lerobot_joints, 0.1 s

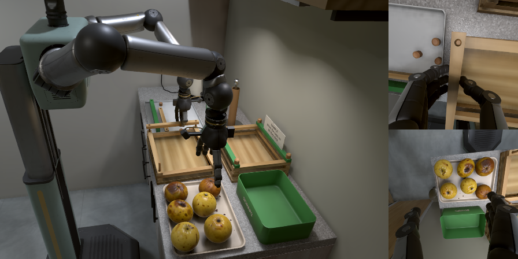R joints -37 126 27 98 -70 26 33, 505 -454 302, 0 0 -100, 0 100 0, 126, tips 0 -75 145, 23 74 147, 0 74 147, -23 74 147. L joints 99 21 -125 94 -62 6 -105, 531 147 104, -1 7 -100, 6 -100 -7, 16, tips 0 19 144, 23 -15 146, 0 -15 146, -23 -15 146. Torso joints 918. Base. Camera 278 -1125 863, 21 83 -53, 98 -21 5
{"right_j1.pos": -36.8, "right_j2.pos": 126.1, "right_j3.pos": 27.1, "right_j4.pos": 98.4, "right_j5.pos": -70.2, "right_j6.pos": 25.5, "right_j7.pos": 32.6, "right_grip.pos": 100, "right_thumb_x.pos": 0.0, "right_thumb_y.pos": -75.3, "right_thumb_z.pos": 145.1, "right_index_x.pos": 23.0, "right_index_y.pos": 73.7, "right_index_z.pos": 146.7, "right_middle_x.pos": 0.0, "right_middle_y.pos": 73.7, "right_middle_z.pos": 146.7, "right_ring_x.pos": -23.0, "right_ring_y.pos": 73.7, "right_ring_z.pos": 146.7, "left_j1.pos": 99.3, "left_j2.pos": 20.9, "left_j3.pos": -124.8, "left_j4.pos": 93.6, "left_j5.pos": -62.0, "left_j6.pos": 6.0, "left_j7.pos": -105.2, "left_grip.pos": 13, "left_thumb_x.pos": 0.0, "left_thumb_y.pos": 19.0, "left_thumb_z.pos": 144.2, "left_index_x.pos": 23.0, "left_index_y.pos": -14.6, "left_index_z.pos": 146.1, "left_middle_x.pos": 0.0, "left_middle_y.pos": -14.6, "left_middle_z.pos": 146.3, "left_ring_x.pos": -23.0, "left_ring_y.pos": -15.0, "left_ring_z.pos": 145.9, "t1.pos": 917.8, "forward.pos": 0.0, "left.pos": 0.0, "turn_left.pos": 0.0}

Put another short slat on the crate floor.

{"right_j1.pos": -36.8, "right_j2.pos": 126.0, "right_j3.pos": 27.1, "right_j4.pos": 98.4, "right_j5.pos": -70.2, "right_j6.pos": 25.5, "right_j7.pos": 32.6, "right_grip.pos": 100, "right_thumb_x.pos": 0.0, "right_thumb_y.pos": -75.3, "right_thumb_z.pos": 145.1, "right_index_x.pos": 23.0, "right_index_y.pos": 73.7, "right_index_z.pos": 146.7, "right_middle_x.pos": 0.0, "right_middle_y.pos": 73.7, "right_middle_z.pos": 146.7, "right_ring_x.pos": -23.0, "right_ring_y.pos": 73.7, "right_ring_z.pos": 146.7, "left_j1.pos": 97.7, "left_j2.pos": 20.4, "left_j3.pos": -125.3, "left_j4.pos": 92.4, "left_j5.pos": -60.9, "left_j6.pos": 5.0, "left_j7.pos": -105.6, "left_grip.pos": 1, "left_thumb_x.pos": 0.0, "left_thumb_y.pos": -5.6, "left_thumb_z.pos": 132.4, "left_index_x.pos": 23.0, "left_index_y.pos": -1.7, "left_index_z.pos": 141.2, "left_middle_x.pos": 0.0, "left_middle_y.pos": -1.5, "left_middle_z.pos": 141.1, "left_ring_x.pos": -23.0, "left_ring_y.pos": -3.0, "left_ring_z.pos": 140.9, "t1.pos": 917.9, "forward.pos": 0.0, "left.pos": 0.0, "turn_left.pos": 0.0}
